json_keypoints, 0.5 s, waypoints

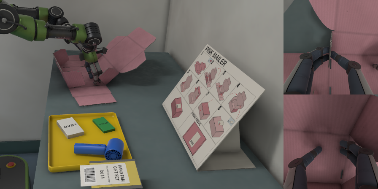R 556 -44 21, 21 2 -98, 26 -96 4, 46, tips 0 -32 146, 12 31 147, -12 31 147. L 562 164 68, 65 -1 -76, 3 -100 4, 0, tips 0 5 144, 12 -9 146, -12 -8 147. Base. Camera 294 -1364 584, 32 85 -43, 94 -32 9
{"right": {"points": [531.0, -46.1, 138.8, 547.4, -12.1, 20.3, 564.6, -75.3, 22.6], "thumb": [0.0, -31.7, 145.6], "index": [11.5, 31.0, 146.8], "middle": [-11.5, 30.9, 146.6]}, "left": {"points": [483.8, 165.0, 159.6, 562.1, 153.8, 68.9, 561.5, 173.8, 68.0], "thumb": [0.0, 5.3, 144.5], "index": [11.5, -8.6, 145.8], "middle": [-11.5, -8.3, 146.5]}, "base": [0.0, 0.0, 0.000]}

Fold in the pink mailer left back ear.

{"right": {"points": [503.6, -51.5, 206.9, 524.8, -13.3, 89.9, 532.5, -82.4, 89.4], "thumb": [0.0, -34.2, 145.9], "index": [11.5, 31.3, 147.0], "middle": [-11.5, 31.1, 146.5]}, "left": {"points": [462.6, 163.7, 141.4, 548.2, 153.2, 57.3, 547.7, 173.1, 56.7], "thumb": [0.0, -18.1, 129.9], "index": [11.5, 9.6, 136.7], "middle": [-11.5, 13.0, 136.1]}, "base": [-0.1, 0.0, 0.000]}
